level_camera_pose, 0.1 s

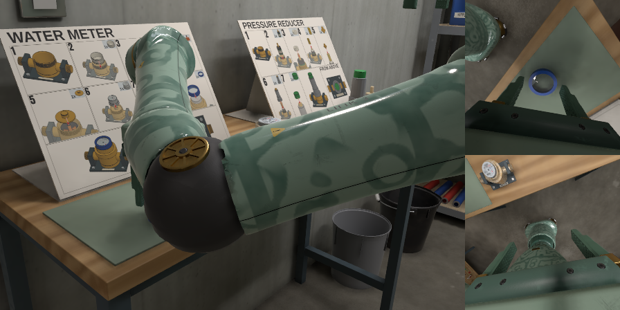R 338 1 788, 0 100 0, 75 0 67, 110. L -95 291 585, 0 100 1, -97 0 23, 72. Base. Camera 319, 1 35 94, 100 -2 0
R584500447500600500575500567110 L476573396500600501403500523072 B500500500

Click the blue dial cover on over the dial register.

L476576396500600501403500524072
